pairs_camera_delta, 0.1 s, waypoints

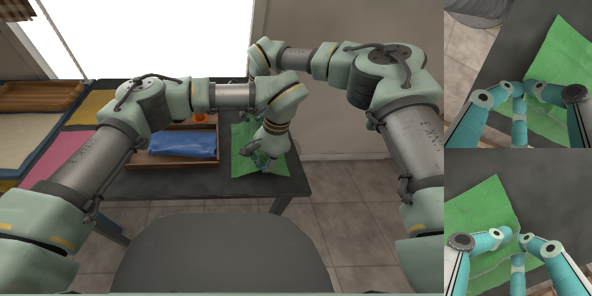R 112 -119 699, 0 57 82, 83 -46 32, 8, tips 0 -17 145, -3 -1 143, -14 8 144. L 128 56 545, 0 70 71, -89 -32 33, 4, tips 0 16 145, 3 1 145, -11 -4 146. Base. Head 0 50. Camera 511, 0 -64 -77

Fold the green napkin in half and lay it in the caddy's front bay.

R: position x=+0 y=-1 z=-2 rotation rx=+0.1 ry=+0.4 rz=+0.4 grip=-8 thumb thumb_x=+0 thumb_y=+7 thumb_z=-3 index index_x=-6 index_y=-4 index_z=-3 middle middle_x=+7 middle_y=-4 middle_z=-3 | L: rotation rx=-0.1 ry=+0.3 rz=+0.5 grip=-4 thumb thumb_x=+0 thumb_y=-3 thumb_z=-1 index index_x=-11 index_y=+3 index_z=-6 middle middle_x=+11 middle_y=+3 middle_z=-5 | base forward=+1 left=+0 turn_left=+0.0 | head pan=-0.6 tilt=-0.2
